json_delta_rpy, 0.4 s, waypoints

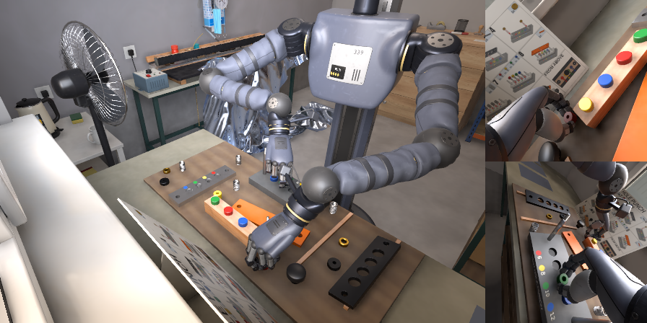R 457 -26 52, 3 2 -100, 82 57 3, 18, tips 16 30 124, 24 63 125, 6 63 125, -10 41 60, -22 41 54. L 715 71 35, 2 -1 -100, -86 50 -2, 16, tips 16 -32 124, 24 -63 125, 6 -62 125, -9 -40 62, -21 -39 56. Base. Camera 1083 280 596, -67 -48 -57, -58 81 -1

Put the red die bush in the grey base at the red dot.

{"right": {"position": {"x": -0.3, "y": -0.1, "z": 0.2}, "rotation": {"roll": -0.1, "pitch": 0.2, "yaw": 0.0}, "grip": 0.23, "thumb": {"thumb_x": 0.0, "thumb_y": -2.8, "thumb_z": 0.2}, "index": {"index_x": 0.3, "index_y": 3.5, "index_z": 0.1}, "middle": {"middle_x": 0.0, "middle_y": 3.3, "middle_z": 0.2}, "ring": {"ring_x": -0.2, "ring_y": -0.5, "ring_z": 0.4}, "little": {"little_x": 0.4, "little_y": 0.1, "little_z": -0.3}}, "left": {"position": {"x": -0.1, "y": -0.4, "z": 0.7}, "rotation": {"roll": 0.1, "pitch": -0.2, "yaw": -0.3}, "grip": 0.01, "thumb": {"thumb_x": 0.0, "thumb_y": -9.4, "thumb_z": -2.0}, "index": {"index_x": -0.6, "index_y": 4.9, "index_z": -1.4}, "middle": {"middle_x": 0.0, "middle_y": 4.8, "middle_z": -1.2}, "ring": {"ring_x": -0.4, "ring_y": -0.4, "ring_z": -4.2}, "little": {"little_x": -0.2, "little_y": -0.5, "little_z": -3.2}}, "base": {"forward": -0.5, "left": 0.0, "turn_left": 0.1}}
